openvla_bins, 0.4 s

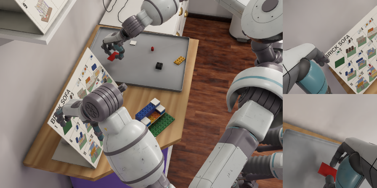R -145 -198 1699, 0 67 74, -82 -43 39, 13, tips 24 34 134, 26 80 136, 9 55 79. L -193 112 1076, 0 66 75, 87 37 -32, 119, tips 21 14 152, 30 -130 154, 6 -130 154. Base. Camera 1183, 1 -66 -75

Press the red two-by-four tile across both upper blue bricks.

132 132 120 128 128 129 0 128 128 128 128 128 128 128 128 128 128 128 128 128 128 128 255 128 128 128 128 128 128 128 128 128 128 128 128
